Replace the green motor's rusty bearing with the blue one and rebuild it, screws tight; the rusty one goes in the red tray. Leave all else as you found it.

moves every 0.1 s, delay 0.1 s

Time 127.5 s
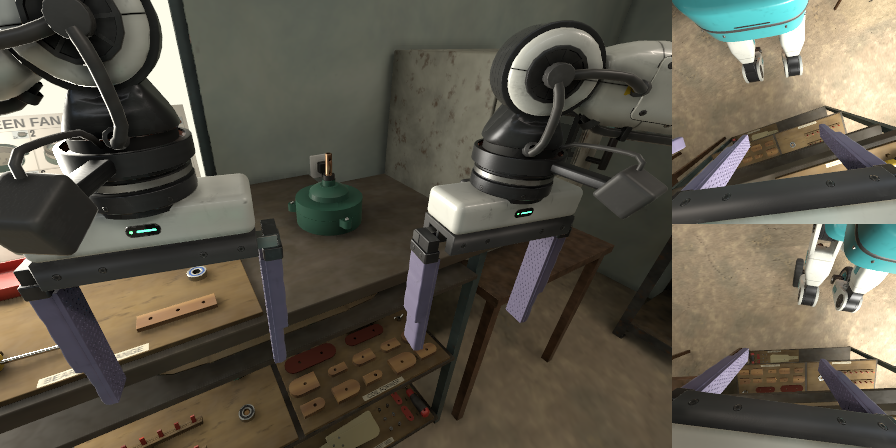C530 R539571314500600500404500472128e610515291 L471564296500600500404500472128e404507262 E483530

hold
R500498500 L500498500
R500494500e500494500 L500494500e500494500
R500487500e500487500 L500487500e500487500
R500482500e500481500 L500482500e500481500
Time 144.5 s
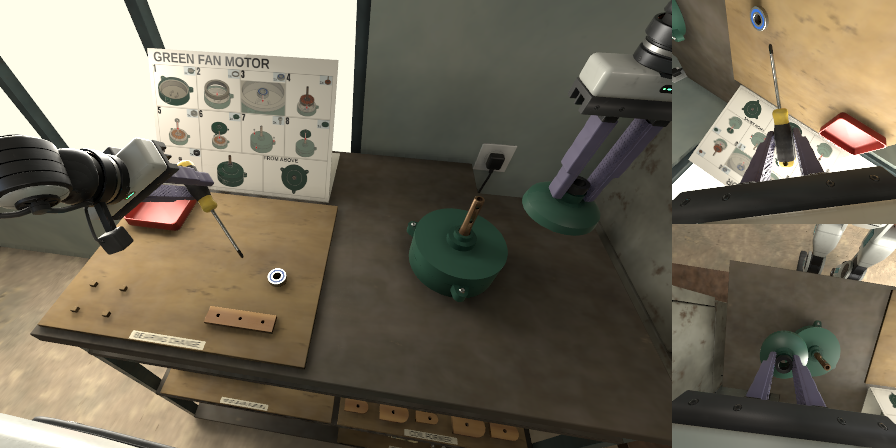C549 R586577330500600500401500516030e615512260 L443596360529565570418555483033e368535265 E512549

R513513495 L525494500508509500500e504500510
R505509498 L513498499505506500500e502500504
R504508498 L511497499505505500500
R506509497 L512498499504505500500
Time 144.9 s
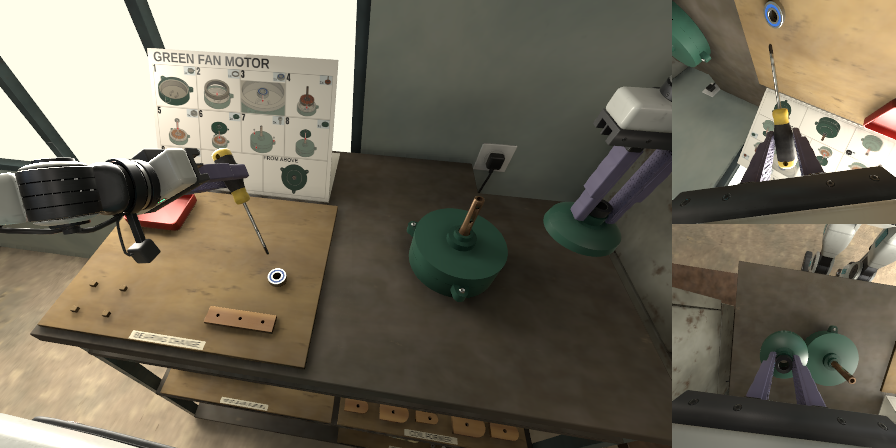C549 R594584326500600500401500516030e620515256 L457593361542553574417555507033e370535270 E512549

R506509497 L513497499504505500500
R506508498e502502498 L513497499504505500500e502506504
R505508499e502503498 L513497499504504500500e501513502
R505508498 L512497499504504500500e501517499
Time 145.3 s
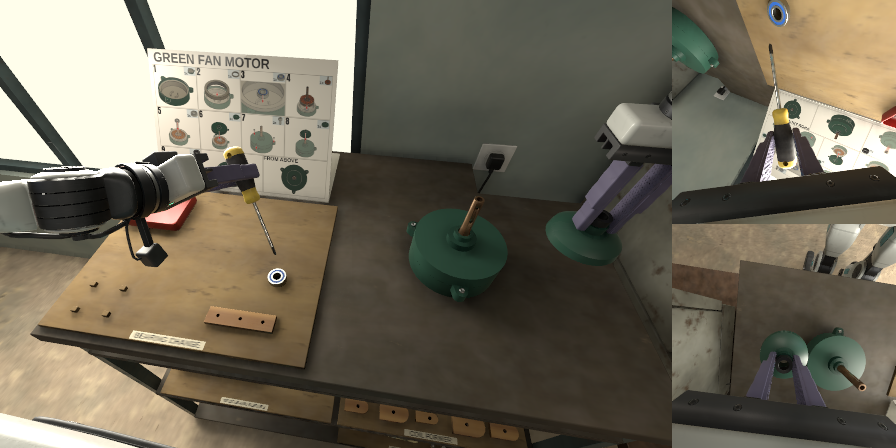C549 R597588325500600500401500516030e621517255 L463591360547548574418554517033e371536272 E512549

R506509497 L512497499505505500500e501517498
R506509498 L513496499505505500500e501518498
R506512498 L514496498506505501500e502521498
R507515498 L516495496506506501500e503524497
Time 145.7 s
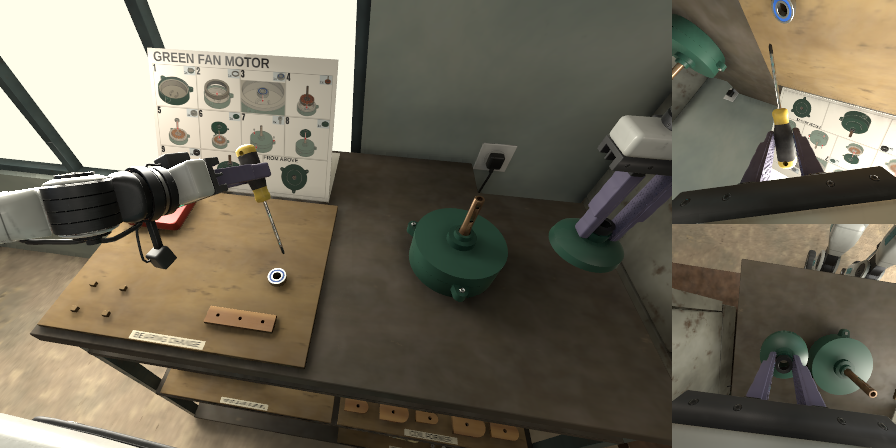C549 R599592325500600500401500516030e622518253 L468590360552544573419552526033e371543272 E512549

R507515497 L517494496506506500500e503524496
R506514498 L518495496507506500500e505523498
R506515497 L518495496507507500500e505519499
R507515498 L518495495507507500500e505517499
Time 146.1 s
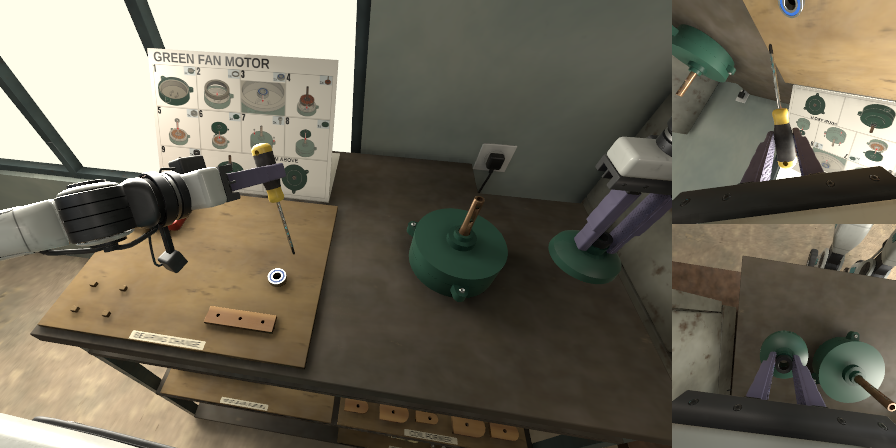C549 R602598323500600500401500516030e623521252 L476588358558537572421548538033e373553270 E512549

R507515498 L518495495507507501500e506517500
R507526497 L531492488511512501500e510525500
R507539497 L549488478518519501500e516532503
R506542498 L558486469522522502500e519532505
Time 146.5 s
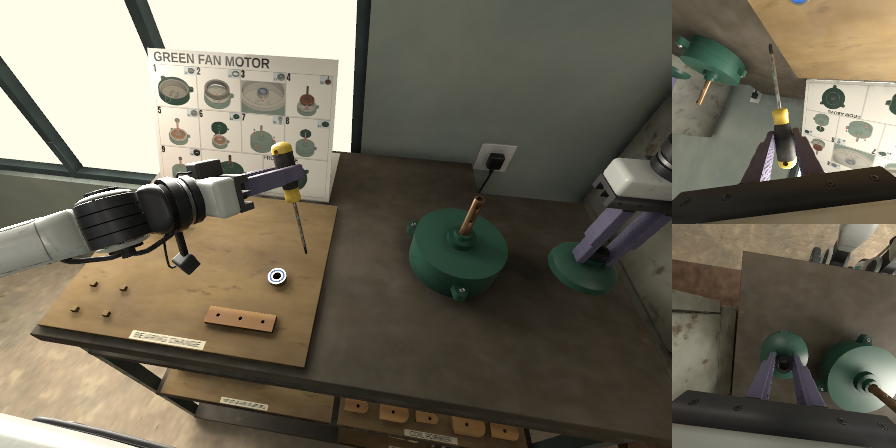C549 R605607322500600500401500516030e625524252 L486586355567529568427541555033e376562270 E512549

R502537500 L557486463523523502500e518524508
R500526500 L551486459521522502500e515513511
R500515500 L545488459519521502500e512504516
R500506500 L534491467515516501500e509496517
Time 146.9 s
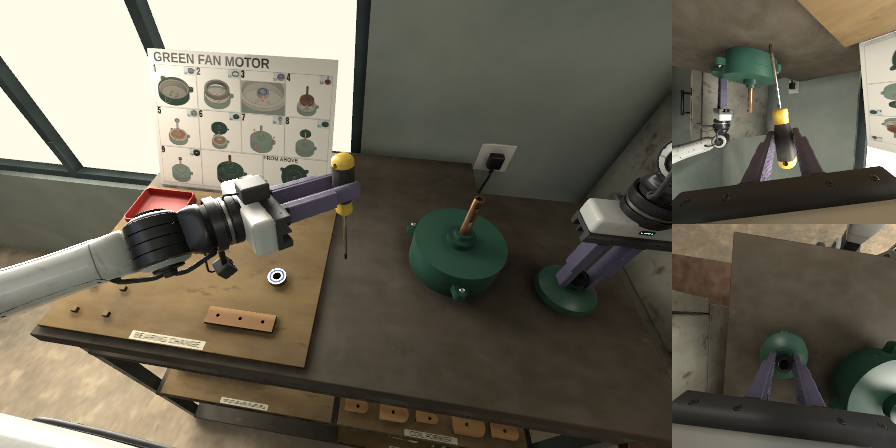C549 R606623322500600499401500516030e624531253 L510580340586512549450516585033e384573273 E512549

L522495479510511501500e506493515
R499500500 L511497488505506501500e503494510
L503499496502502500500e500496504
L500500499e500498501
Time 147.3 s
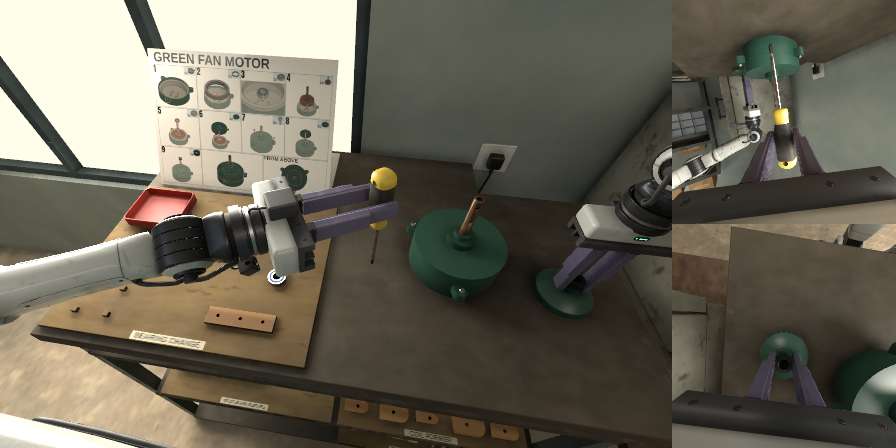C549 R606624322500600500401500516030e624531253 L520577329594506535465501594033e387572279 E512549

Le500499500
hold
R500500500500500500520
hold
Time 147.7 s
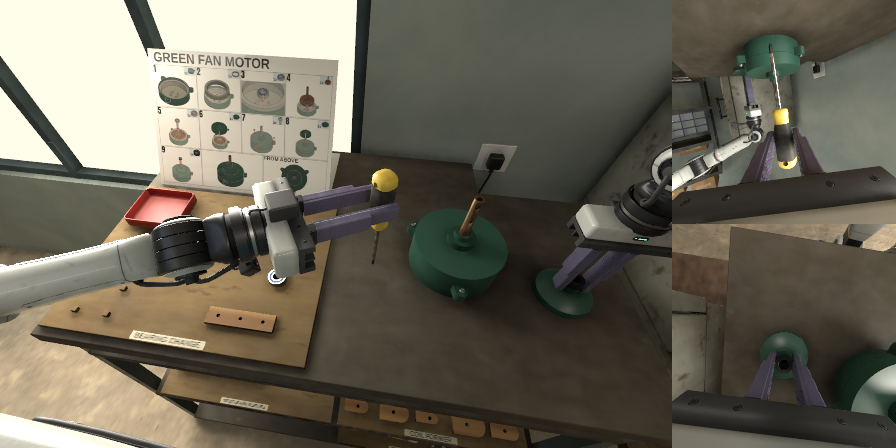C549 R606624322500600500401500516030e624531254 L520577329594506534466500594033e387572279 E512549

hold
hold
hold
R500495500
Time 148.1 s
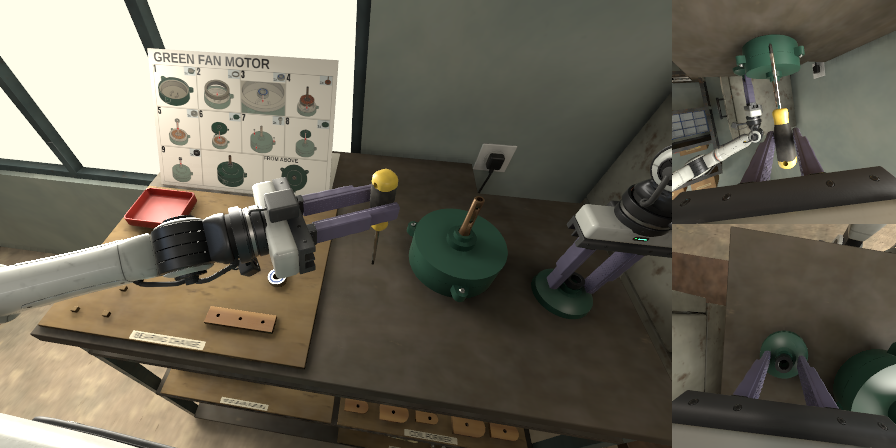C549 R606624322500600500401500516050e624531254 L520577329594506534465500594033e387572279 E512549

R500487500
R499474500
R498460500500501500500
R492452501500509500500
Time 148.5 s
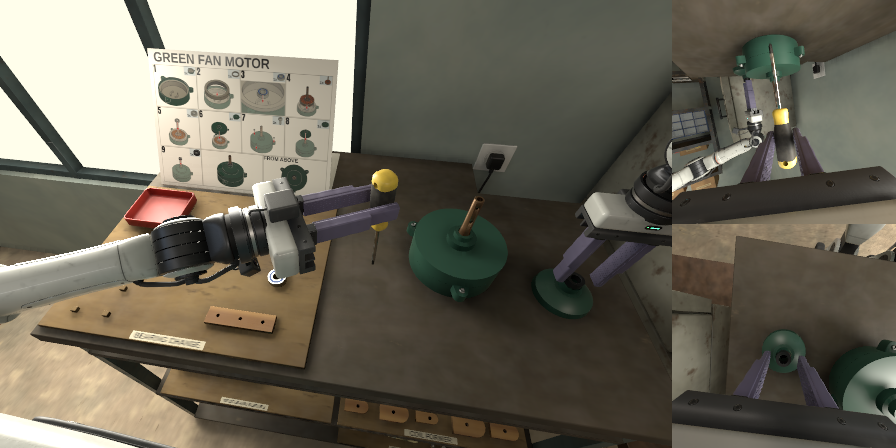C549 R606614322500600500401500516050e625527252 L520577329594506534465500594033e387572279 E512549

R484450501500519500500
R474451501499528500500
R467452502499535500500e489475508
R464454503500539500500e486473510
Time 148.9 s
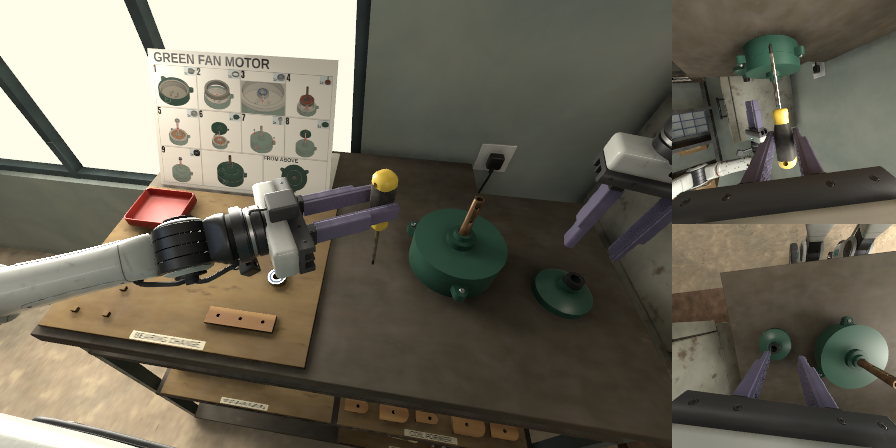C549 R597595322500600500412500547050e624521252 L520577329594506534465500594033e387572279 E512549

R463454503500540500500e484474511
R463455502500540501500e482475512
R463455502500540501500e479474512
R462459503500540500500
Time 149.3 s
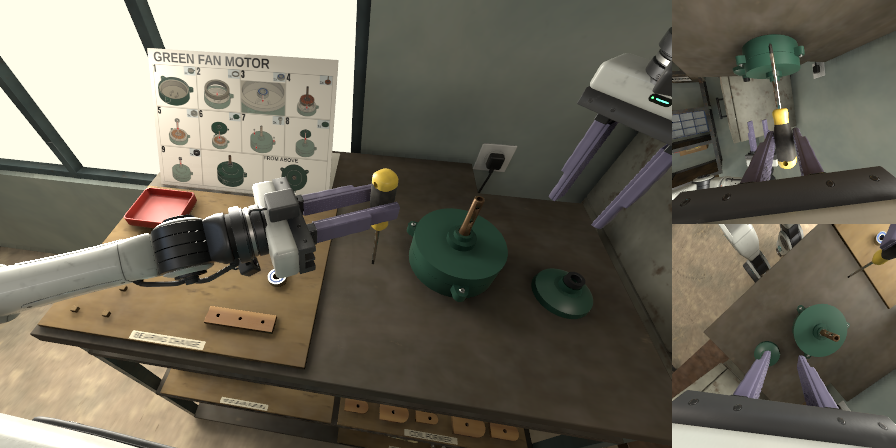C549 R579572324500600500460500592050e615506257 L520577329594506534465500594033e387572279 E512549

R459463503500539500506
R455470503500539501500
R453476503500540501500
R450483504500540500500e465479514
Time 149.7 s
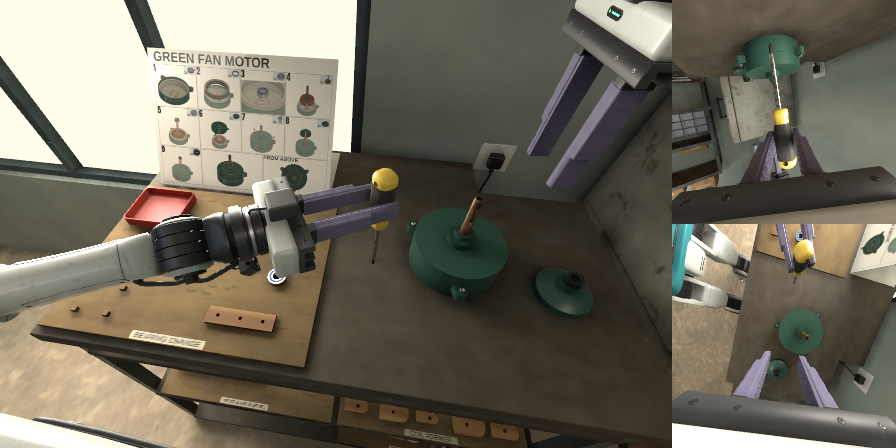C549 R563559325500600500511500599056e606499262 L520577329594506535465500594033e387572279 E512549

R447489504500540500500e461481514
R444495504500540501500e460485514
R442499504501539501500
R444500505501537500500
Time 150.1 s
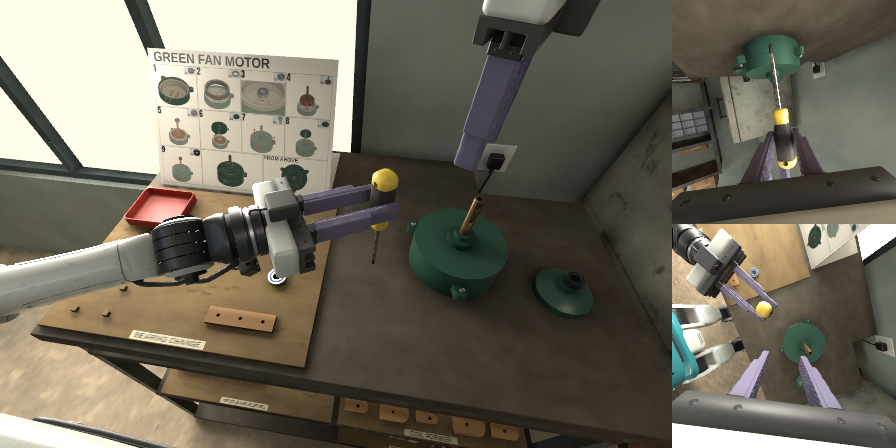C549 R539555327500600499565500576056e589491268 L520577329594506534465500594033e387572279 E512549

R448500504500535500500
R460500503501527501500
R475500502501518501500
R488500501501509501500
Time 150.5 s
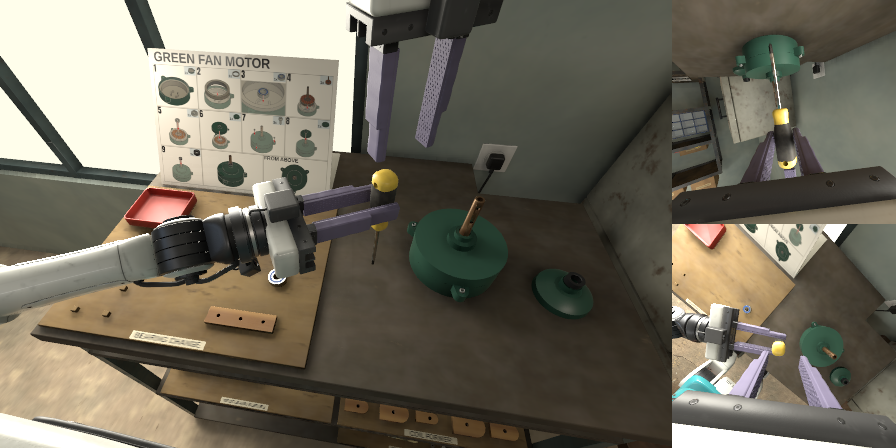C549 R519555329501600500592500539056e571489273 L520577329594505534465501594033e387572279 E512549

R496500500500503500500
hold
hold
hold
hold
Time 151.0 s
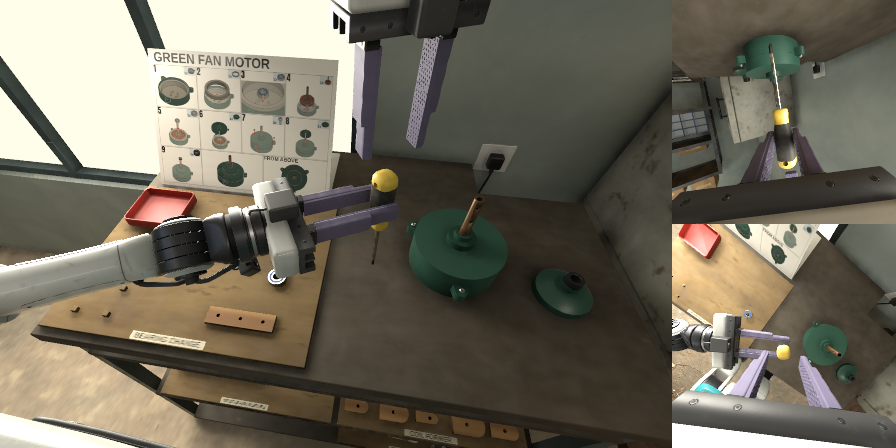C549 R517555329500600500594500534056e568489274 L520577329594506534465500594033e387572279 E512549

R500508500
R500516499
R501527498
R501535498500499501500
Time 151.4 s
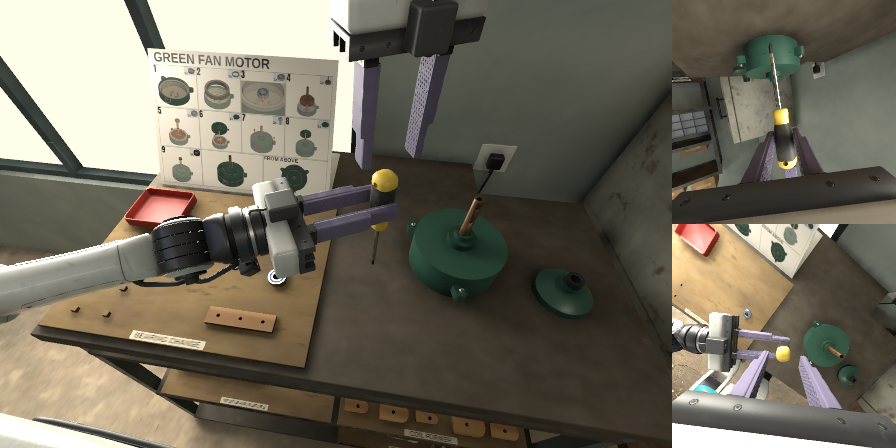C549 R517560329500600500594500534056e569490274 L520577329594506534465500594033e387572279 E512549

R500538499e504510506
R500537500
R499536500
R500535500
